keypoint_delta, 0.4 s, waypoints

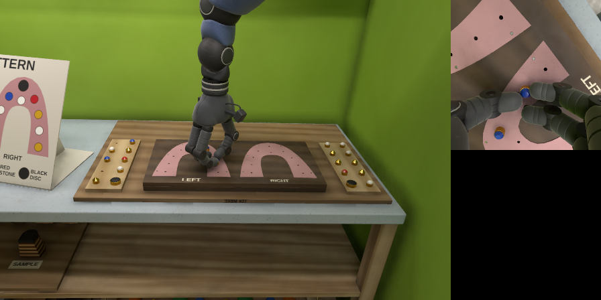R -14 438 769, 0 100 1, -68 1 -73, 3, tips 0 -16 159, 15 13 161, -15 6 157. Base. Camera 484, 2 47 88, 100 -4 0

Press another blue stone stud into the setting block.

R500508500496500496503500502t500516490i500484491m500493497 B500500500
